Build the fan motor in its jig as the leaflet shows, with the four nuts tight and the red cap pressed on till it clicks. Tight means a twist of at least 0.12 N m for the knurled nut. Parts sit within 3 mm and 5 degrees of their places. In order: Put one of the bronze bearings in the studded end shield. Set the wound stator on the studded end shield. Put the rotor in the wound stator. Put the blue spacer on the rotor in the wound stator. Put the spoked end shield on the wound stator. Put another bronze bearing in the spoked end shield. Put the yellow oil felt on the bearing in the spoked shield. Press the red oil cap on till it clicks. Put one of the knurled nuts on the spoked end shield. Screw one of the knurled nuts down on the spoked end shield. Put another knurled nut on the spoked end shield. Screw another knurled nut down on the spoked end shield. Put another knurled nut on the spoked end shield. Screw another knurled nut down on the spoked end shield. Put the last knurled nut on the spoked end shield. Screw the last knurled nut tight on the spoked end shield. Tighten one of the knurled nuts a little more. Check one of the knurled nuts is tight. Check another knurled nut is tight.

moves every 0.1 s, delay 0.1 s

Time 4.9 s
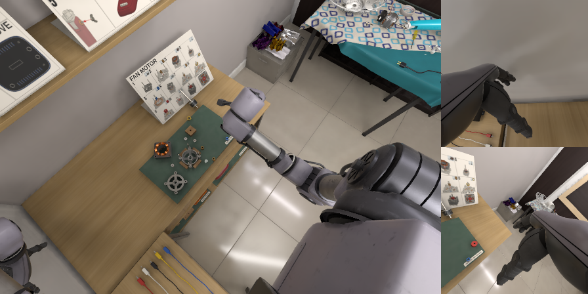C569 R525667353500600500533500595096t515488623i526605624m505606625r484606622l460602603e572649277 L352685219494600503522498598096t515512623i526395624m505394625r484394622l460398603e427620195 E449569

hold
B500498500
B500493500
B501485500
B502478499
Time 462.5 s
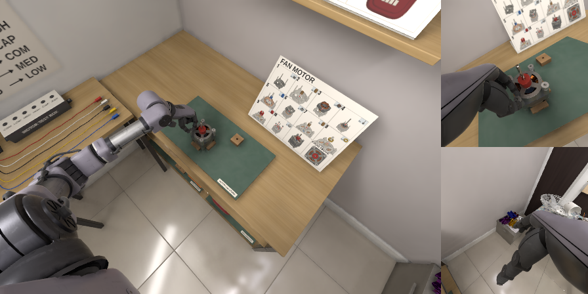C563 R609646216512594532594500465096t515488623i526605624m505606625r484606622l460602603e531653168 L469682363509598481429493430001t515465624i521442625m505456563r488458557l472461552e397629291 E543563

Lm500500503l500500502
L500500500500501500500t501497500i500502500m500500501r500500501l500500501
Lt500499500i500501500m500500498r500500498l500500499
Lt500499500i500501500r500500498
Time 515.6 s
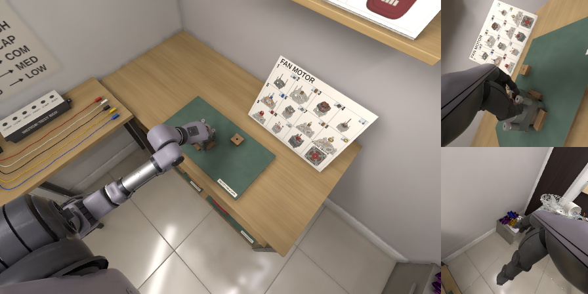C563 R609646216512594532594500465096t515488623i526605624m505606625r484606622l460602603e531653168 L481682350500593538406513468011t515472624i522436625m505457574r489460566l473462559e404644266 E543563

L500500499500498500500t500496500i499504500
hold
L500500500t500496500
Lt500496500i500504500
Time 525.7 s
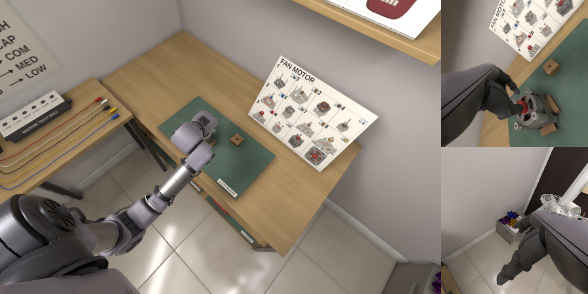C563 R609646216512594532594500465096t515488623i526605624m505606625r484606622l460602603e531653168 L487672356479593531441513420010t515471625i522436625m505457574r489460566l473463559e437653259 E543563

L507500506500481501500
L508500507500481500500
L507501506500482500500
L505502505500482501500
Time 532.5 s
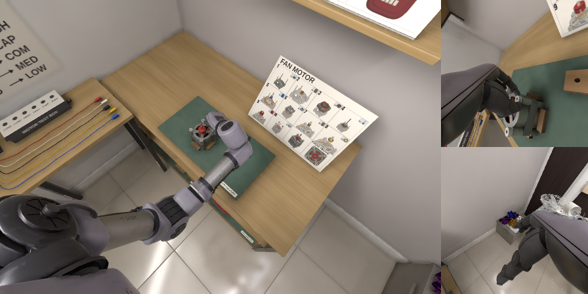C563 R609646216512594532594500465096t515488623i526605624m505606625r484606622l460602603e531653168 L494682361463592509509513401006t514468624i522439625m505455563r488457555l472460551e465648268 E543563

Lt500503500i500498500
Lt500503500m500501504r500502504l500501503
Lm500502507r500503506l501502505
Lt501501500m500502507r500502508l501502506
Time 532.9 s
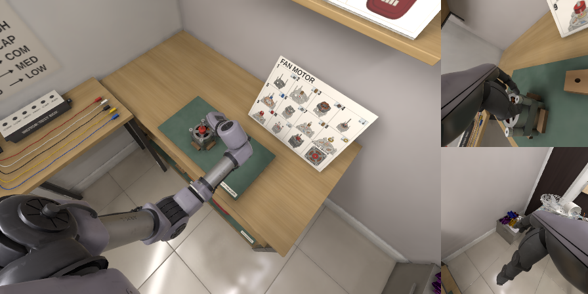C563 R609646216512594532594500465096t515488623i526605624m505606625r484606622l460602603e531653168 L494682361463592509509513401010t514471624i522436625m505455563r488457556l472460551e465648268 E543563

Lm500501507l500501505
Lr500500504l500500504
Li500499501m500500503
Lr500500502
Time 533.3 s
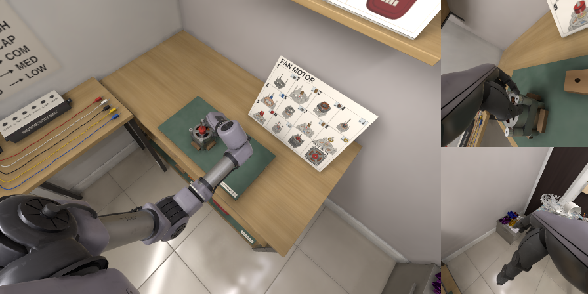C563 R609646216512594532594500465096t515488623i526605624m505606625r484606622l460602603e531653168 L494682361463592509509513401010t515472624i522436625m505457573r489460565l473462559e465648268 E543563

hold
hold
Lm500500501
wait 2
L500500500500487499500
L500500501500475499500i500504500
L502499502500482500500t500496501i499507500
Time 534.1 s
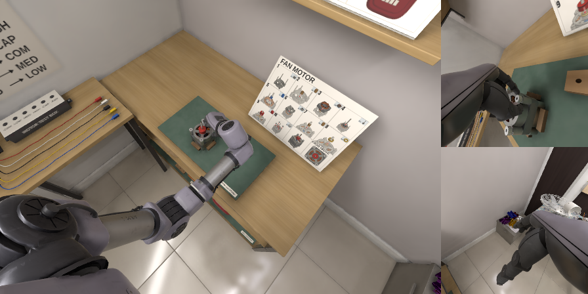C563 R609646215512594532594500465096t515488623i526605624m505606625r484606622l460602603e531653168 L493682361463593504522513403011t515472624i522435626m505457574r489460566l473462559e469645272 E543563

Lt500493500i499507499
L499501498t500498500
Lt501488497i499515495m500500498r500500498l500500499
Lt502479492i498526488m500500497r500500497l500500497
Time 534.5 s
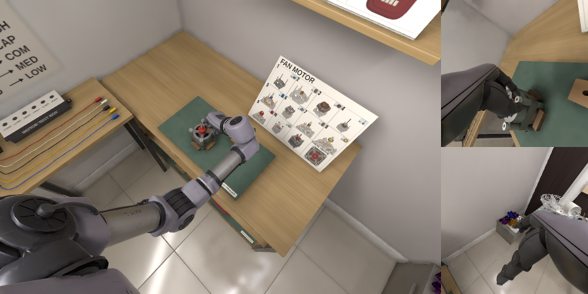C563 R609646216512594532594500465096t515488623i526605624m505606625r484606622l460602603e531653168 L494682361463593500532513406004t515468624i522440626m505457574r489460566l473462559e470644273 E543563

Lt503471487i497533482m500500497
Lt504471487i497531483m500500497r500500497
Lt505471487i497531483m500500497r500500497l500500498
Lm500500497l500500498
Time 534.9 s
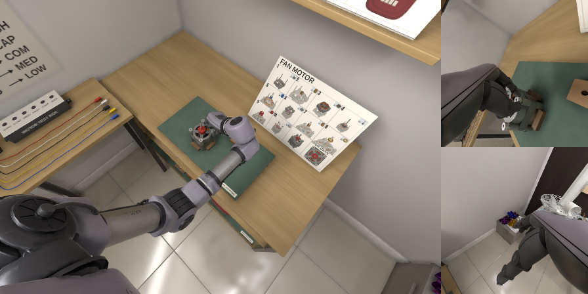C563 R609646216512594532594500465096t515488623i526605624m505606625r484606622l460602603e531653168 L494682361463593500532513406000t513465623i521444625m505457571r489460563l473462556e470644273 E543563

Lt506473488i498529484m500500497r500500497l500500498
Lt506476490i498526487m500500497l500499498
L498500500500503501500t505479492i498524489m500500497r500499497l500499498
L498500499500507501500t505480493i498522490m500500497l500499498
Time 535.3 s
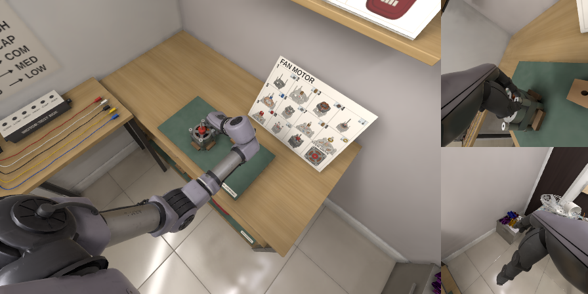C563 R609646216512594532594500465096t515488623i526605624m505606625r484606622l460602603e531653168 L494682361463593500532513406000t514466624i521444626m505457567r489459559l473462554e470644273 E543563

L498501499500508500500t504481493i498520490r500499498l500499498
L498501499500508500500t504483494i499519491m500499498r500499498
Lt503485495i499517493l500499499
Lt503483494i498519492m500499499r500499499
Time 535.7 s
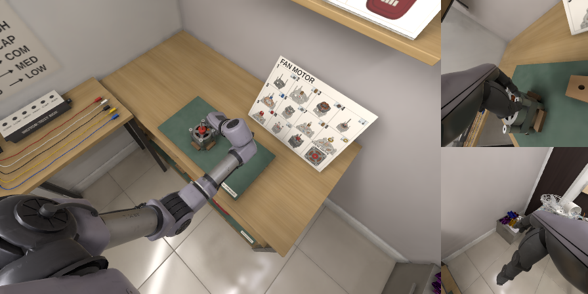C563 R609646216512594532594500465096t515488623i526605624m505606625r484606622l460602603e531653168 L494682361463593505522513403002t515466624i521443626m505456563r488458556l472460551e468646271 E543563

Lt503480493i498522490m500499499
hold
L498501500499501500500
L498501500499504500500i498521490
L498501500500507500500t502481493
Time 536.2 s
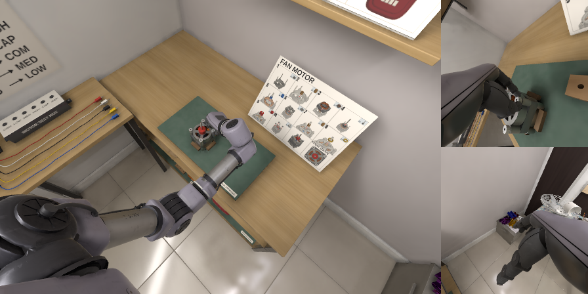C563 R609646216512594532594500465096t515488623i526605624m505606625r484606622l460602603e531653168 L494682361463593505519513403002t515466624i521444626m505455562r488457555l472460551e467646270 E543563

L498501499500508500500
L498500499500508500500
Lt503480492i498521490
L498501500500502501500
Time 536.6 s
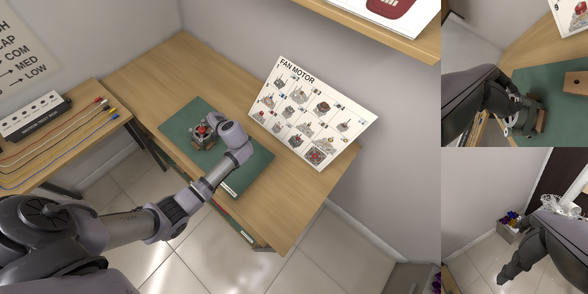C563 R609646216512594532594500465096t515488623i526605624m505606625r484606622l460602603e531653168 L494682361464593508510513401002t515466624i521443626m505455562r488457555l472460551e465648268 E543563

hold
Lt503478492i498523489
Lt502483494i498518492
Lt501494499i500506498
Lt500501500i500499500
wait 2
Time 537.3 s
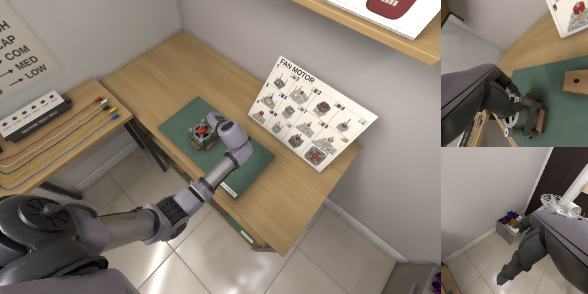C563 R609646216512594532594500465096t515488623i526605624m505606625r484606622l460602603e531653168 L494682361463593509509513401004t515468624i521442626m505455562r488457555l472460551e465648268 E543563

Lt500501500i500500499
Lt500503500i500498500
Lt500505500i501493500m500501503r500501503l500501502
Li501493500m500502507r500501505l500502505
Lt500502500i500496499m500502508r500501505l501502506
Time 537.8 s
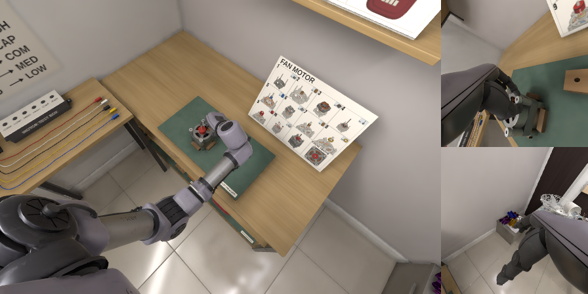C563 R609646216512594532594500465096t515488623i526605624m505606625r484606622l460602603e531653168 L493682361463592509509513401009t515471624i522439626m505455563r488458556l472460552e465648268 E543563

Lt500499500m500501507r500501506l500501505
Lt500498500i500501500m500499505r500501505l500500503
Lm500499503r500501504l500500502
hold
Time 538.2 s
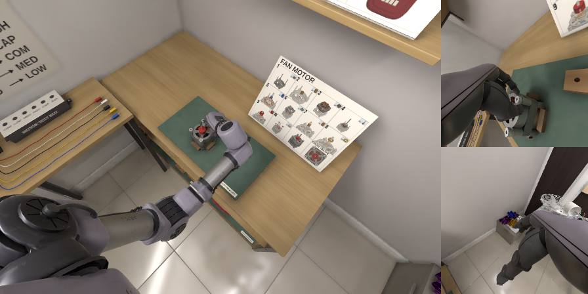C563 R609646216512594532594500465096t515488623i526605624m505606625r484606622l460602603e531653168 L493682361463592509509513401011t515472624i522435625m505457572r489459564l473462558e465648268 E543563

Lm500500501
L501500500500498500500r500500501
L500500500500487500500
L500500500500477500500i500501500
L501499500500482500500t500496500i500504500
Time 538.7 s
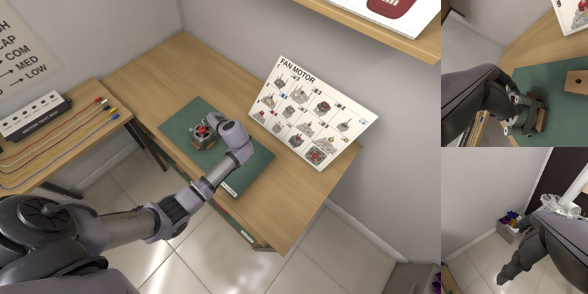C563 R609646215512594532594500465096t515488623i526605624m505606625r484606622l460602603e531653168 L493682361462593504522513403011t515472624i522436625m505456574r489460566l473462559e469645272 E543563

Lt500493500i500504500
L499501499500499500500t500496500i500505500
Lt500497500i500505500
Lt500497499i499505498
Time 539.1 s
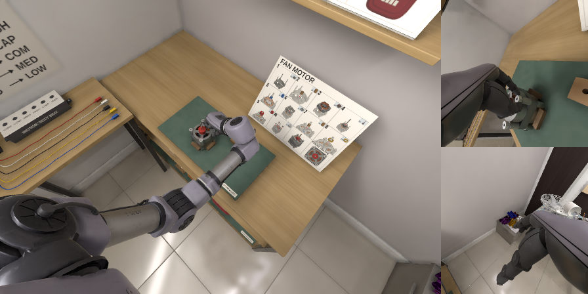C563 R609646216512594532594500465096t515488623i526605624m505606625r484606622l460602603e531653168 L494682361462593500533513406004t515467624i522439626m505456574r489460566l473462559e470644273 E543563

Lt502484495i499516493m500500498r500500498l500500498
Lt503473489i498526487m500500497r500500497
Lt504470487i498528485m500500497l500500497
Li498529485m500500497r500500497
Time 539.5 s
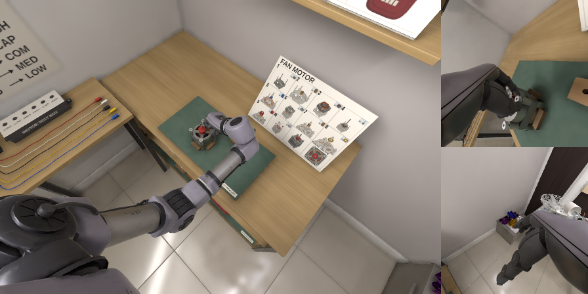C563 R609646216512594532594500465096t515488623i526605624m505606625r484606622l460602603e531653168 L494682361462593500533513406001t514465624i521441625m505456572r489460564l473462558e470644273 E543563

Lt506471487m500500497r500500497l500500498
Lm500500497l500500498
Lm500500497r500500497l500500498
hold
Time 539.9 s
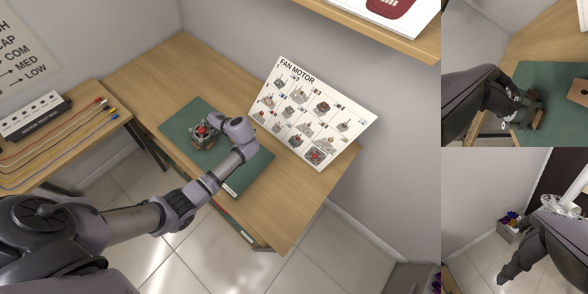C563 R609646216512594532594500465096t515488623i526605624m505606625r484606622l460602603e531653168 L494682361462593500533513406000t513464624i521442625m505456568r489460560l473462554e470644273 E543563

L498500499500504500500m500500497r500499497l500499498
L498500499500507500500
L498500499500508501500m500500497r500499498l500499498
L498500499500508501500
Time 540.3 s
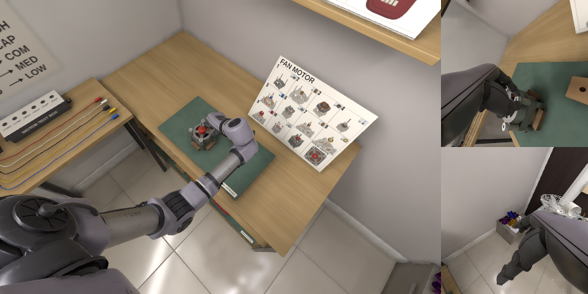C563 R609646216512594532594500465096t515488623i526605624m505606625r484606622l460602603e531653168 L494682361463593502526513404000t514464624i521442625m505456565r488459557l473461552e469645272 E543563

hold
Lm500499499r500499499l500499499
hold
hold
L498500500500504500500
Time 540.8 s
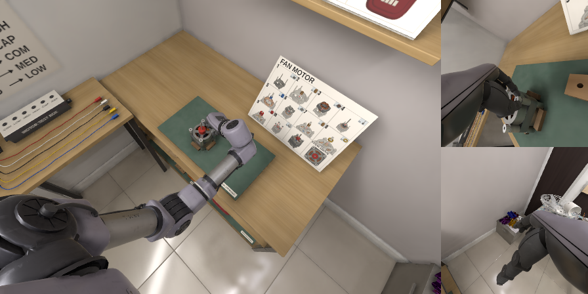C563 R609646216512594532594500465096t515488623i526605624m505606625r484606622l460602603e531653168 L494682361462593504521513403000t514464624i521442625m505455563r488457556l472460551e468646270 E543563

L498500500500507500500
L497500500500508500500
L498500500500508500500
L498500500500506500500
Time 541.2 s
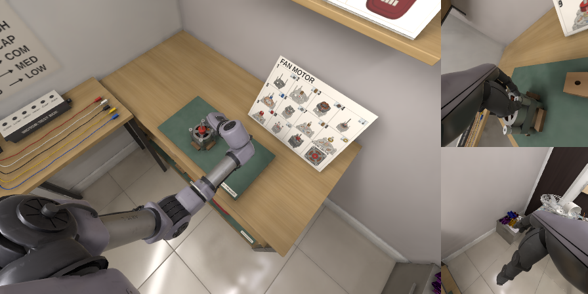C563 R609646216512594532594500465096t515488623i526605624m505606625r484606622l460602603e531653168 L494682361463593508512513402001t514464624i521442625m505455563r488457556l472460551e465648268 E543563

hold
hold
L498500500500500501500t505478491i498522490
Lt501492497i499508497
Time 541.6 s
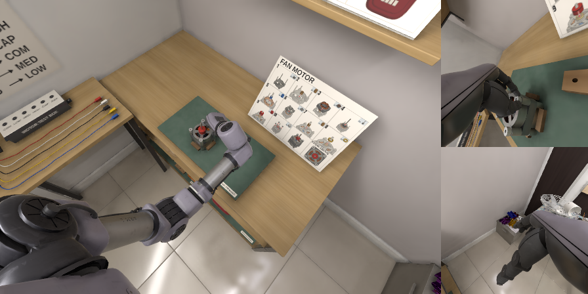C563 R609646216512594532594500465096t515488623i526605624m505606625r484606622l460602603e531653168 L494682361463593509509513401001t514464624i521442625m505455563r488457556l472460551e465648268 E543563

Lt499500500i500500499
Lt499501500i500499500
hold
Lt500500499
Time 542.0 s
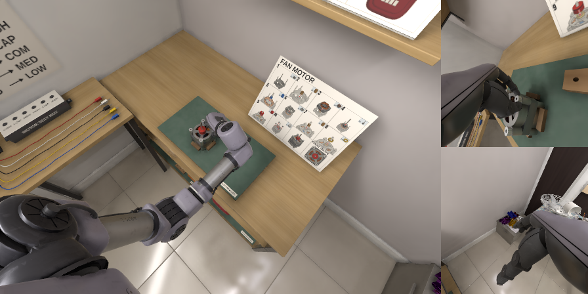C563 R609646216512594532594500465096t515488623i526605624m505606625r484606622l460602603e531653168 L494682361463592509509513401004t514467624i522439625m505455563r488457556l472460551e465648268 E543563

Lt500502500i500499500
Lt500504500i500497500
Li500497499
Lt500502500m500500501
Lt501501500i500499500m500501505r500502505l500501504
Lm500500506r500501505l501502505
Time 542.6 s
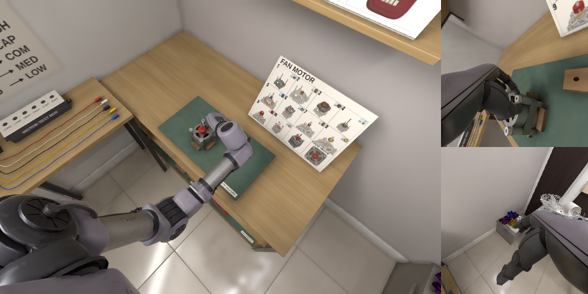C563 R609646216512594532594500465096t515488623i526605624m505606625r484606622l460602603e531653168 L493682361463592509509513401010t514470624i522436625m505455563r488458556l472460551e465648268 E543563

Lm500500506r500501505l501502506
Lm500500506r500501505l500501505
Lm500501505r500501505
L500498500t500504500i500497500l500500502
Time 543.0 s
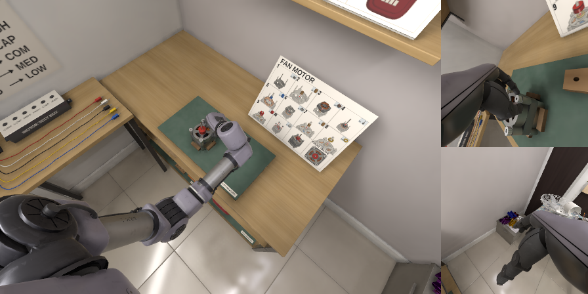C563 R609646216512594532594500465096t515488623i526605624m505606625r484606622l460602603e531653168 L493682361463592509509513401010t515471624i522436625m505456572r489460563l473463558e465648268 E543563

L500490500500500499500t500507501i500494501
L499481500500500498500t500510500i501491500m500500501
L495477501498501493500t500511500i501489500
L492478502497502487500t500509500i501491500
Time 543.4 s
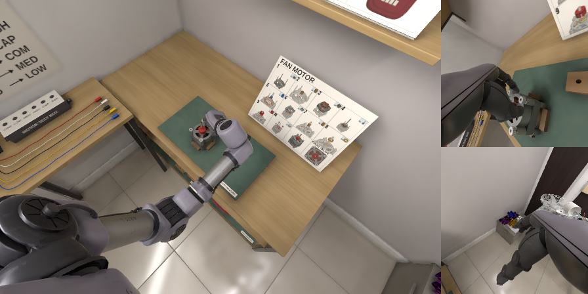C563 R609646216512594532594500465096t515488623i526605624m505606625r484606622l460602603e531653168 L493677361466594509509512401021t515479624i523429626m505457574r489460566l473463559e463648268 E543563

L490478502497502484500
L489479502497502483500
L488481502497502483500
L486484503496503484500
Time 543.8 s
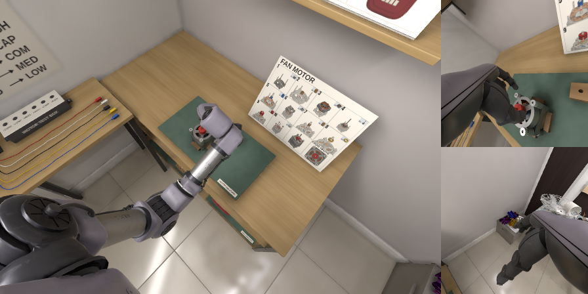C563 R609646216511594532594500465096t515488623i526605624m505606625r484606622l460602603e531653168 L490668361487599506508507401032t515486624i523421626m505457574r489460566l473463559e455649271 E543563

L484487503496503484500
L481490504496502483500
L478496504496502483500
L476499504496503483500
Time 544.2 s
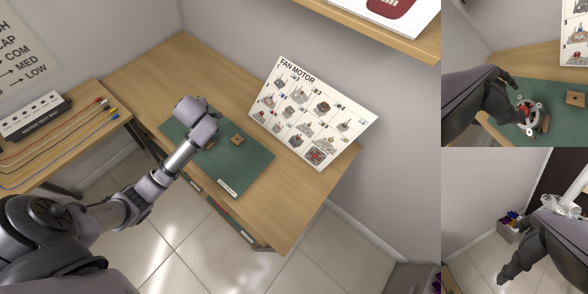C563 R609646216511594532594500465096t515488623i526605624m505606625r484606622l460602603e532653168 L483663363515599500505499400032t515486624i523421626m505457574r489460566l473463559e426647280 E543563

L475500504496503484500
L475500505495503483500
L475500505495503483500
L476500505495502484500
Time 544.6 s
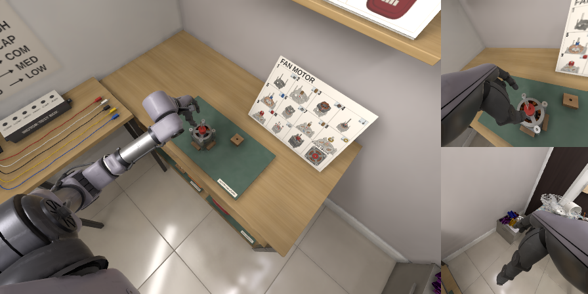C563 R609646216511594532594501465096t515488623i526605624m505606625r484606622l460602603e532653168 L474662364538592492499492400032t515486624i523421626m505457574r489460566l473463559e390626289 E543563

L485500503497501489500
hold
L501501500
hold
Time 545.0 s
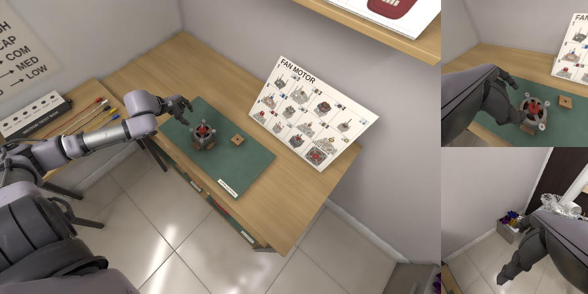C563 R609646216512594532594500465096t515488623i526605624m505606625r484606622l460602603e531653168 L469662365549587489496489401032t515486624i523421626m505457574r489460566l473463559e381612293 E543563

hold
hold
L500500501
L499500501
